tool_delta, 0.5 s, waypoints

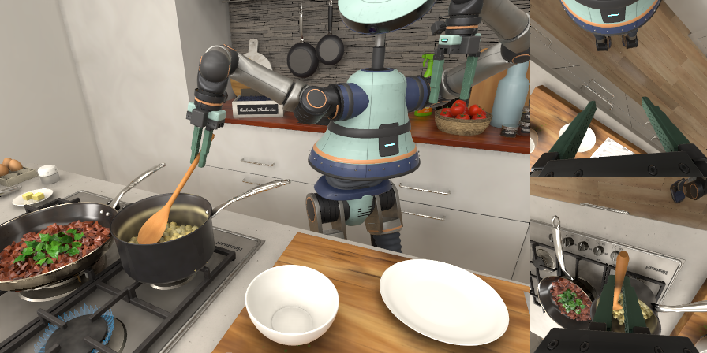R -179 295 762, -29 96 1, 90 27 -35, 12. L 437 176 812, 0 100 0, 96 0 29, 80. Camera 501, -2 41 91, 100 5 0

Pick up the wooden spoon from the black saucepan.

R515491453473522498488 L500500500
